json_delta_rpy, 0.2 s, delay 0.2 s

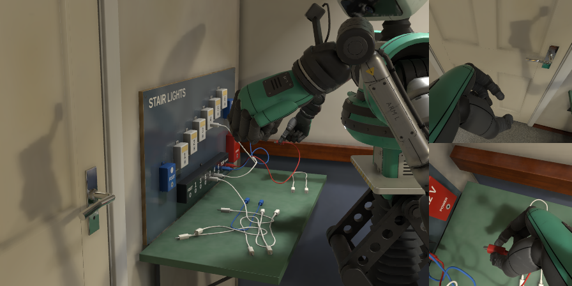R 219 -643 965, 66 26 -71, -16 -87 -47, 2, tips 14 35 124, 16 57 125, 7 45 63, -10 43 55, -22 42 51. L 337 423 1218, 15 -56 -81, -96 -27 1, 14, tips 15 -26 124, 15 -67 125, 6 -43 74, -10 -41 66, -21 -39 60. Base. Camera 342 1215 1389, 7 -97 -23, -100 -7 1

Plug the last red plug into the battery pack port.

{"right": {"position": {"x": 33.4, "y": -25.5, "z": -29.1}, "rotation": {"roll": 1.8, "pitch": 0.0, "yaw": -1.2}, "grip": 0.00, "thumb": {"thumb_x": 0.4, "thumb_y": 3.1, "thumb_z": -2.0}, "index": {"index_x": 1.4, "index_y": -3.3, "index_z": -2.1}}}
